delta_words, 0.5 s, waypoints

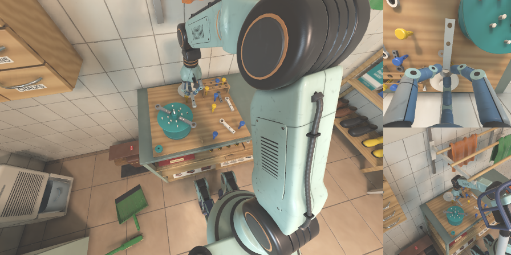R -3 466 477, 0 100 1, -96 0 28, 19, tips 0 -20 147, 13 8 146, -14 8 146. Base. Camera 596, 0 87 50, 100 0 0

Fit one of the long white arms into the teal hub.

R left 100 up 14 near 28 ccw 1 close 14t500511495i490492494m511494494 B500500500
